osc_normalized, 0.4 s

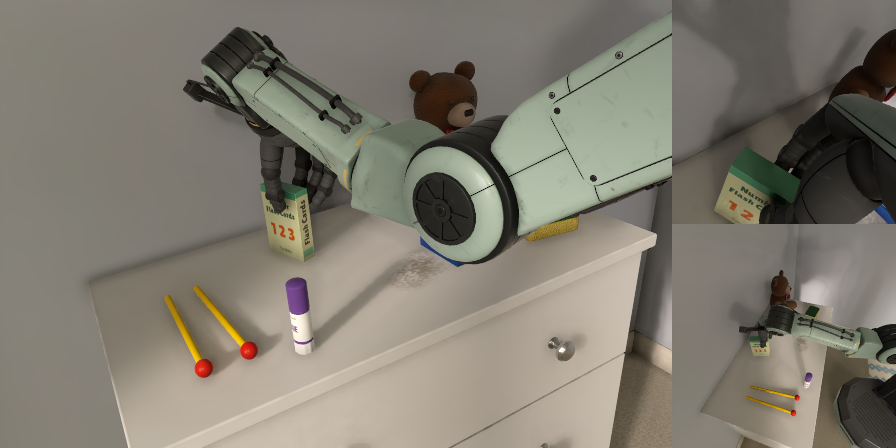R 673 -484 104, 19 -7 -98, -35 -94 -1, 28, tips 20 31 149, 27 78 150, 5 78 150, -16 79 145. Camera 346 253 431, 30 -85 -43, -95 -29 -9

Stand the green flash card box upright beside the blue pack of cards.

[0.002, -0.002, -0.003, -0.001, 0.001, 0.014, 0.86, 0.000, 0.016, -0.007, 0.000, -0.017, -0.009, 0.000, 0.000, -0.004, 0.000, -0.036, -0.001]
